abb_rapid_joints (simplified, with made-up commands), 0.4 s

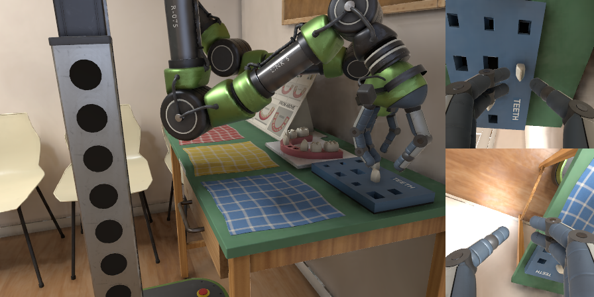R joints 39 -6 131 -16 -89 -159, 348 -475 952, 0 0 -100, -43 90 0, 27, tips 0 -22 145, 12 21 146, -12 22 146. L joints -46 35 60 -29 -67 -131, 564 -203 866, 0 0 -100, 100 -2 0, 25, tips 0 22 145, 12 -21 146, -12 -21 146. Torso joints 642. Base. Camera -52 -913 1147, 26 92 -30, 96 -28 -4
T_ROB_R: MoveAbsJ [38.7,-5.5,131.3,-16.4,-88.5,-159.0], v10, fine, tool0;
T_ROB_R: g_MoveTo 26.5;
T_ROB_R: Set_thumb [0.0,-22.3,145.3];
T_ROB_R: Set_index [11.5,21.0,146.5];
T_ROB_R: Set_middle [-11.5,21.5,146.3];
T_ROB_L: MoveAbsJ [-45.7,34.7,60.4,-29.3,-67.2,-130.6], v10, fine, tool0;
T_ROB_L: g_MoveTo 25.4;
T_ROB_L: Set_thumb [0.0,21.7,145.1];
T_ROB_L: Set_index [11.5,-20.6,146.4];
T_ROB_L: Set_middle [-11.5,-21.0,146.4];
Set_torso [642.4];
Set_base [0.0,0.0,0.0];

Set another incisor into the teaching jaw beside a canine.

T_ROB_R: Set_middle [-11.5,22.0,146.2];
T_ROB_L: MoveAbsJ [-45.6,34.9,58.0,-29.7,-65.3,-129.6], v30, fine, tool0;
T_ROB_L: g_MoveTo 25.8;
T_ROB_L: Set_thumb [0.0,21.9,145.2];
T_ROB_L: Set_index [11.5,-21.0,146.5];
T_ROB_L: Set_middle [-11.5,-20.8,147.2];
Set_base [-0.1,0.0,0.0];
